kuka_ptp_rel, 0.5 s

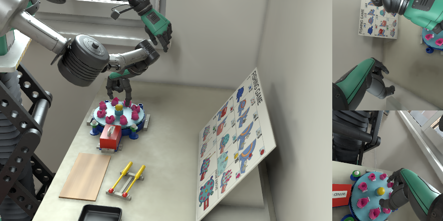R joints 55 10 -85 70 -86 71 93, 333 86 870, 1 0 -100, -75 66 -1, 36, tips 15 12 125, 15 82 126, 6 44 74, -10 41 66, -21 39 60. L joints 18 51 -26 114 43 -66 -27, 481 259 996, 27 38 -88, -60 79 15, 25, tips 15 -19 124, 15 -74 126, 6 -44 74, -10 -40 66, -22 -39 60. Torso joints 398. Base. Camera 341 -1136 1549, 11 85 -51, 99 -9 5

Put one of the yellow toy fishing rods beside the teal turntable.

R: PTP_REL {A1 -1.76, A2 -1.80, A3 -0.65, A4 -4.78, A5 -0.25, A6 -1.33, A7 -3.43}
R: GRIP(23.5)
R: SET_thumb({thumb_x 0.0, thumb_y 10.3, thumb_z 0.0})
R: SET_index({index_x 0.0, index_y -8.1, index_z 0.0})
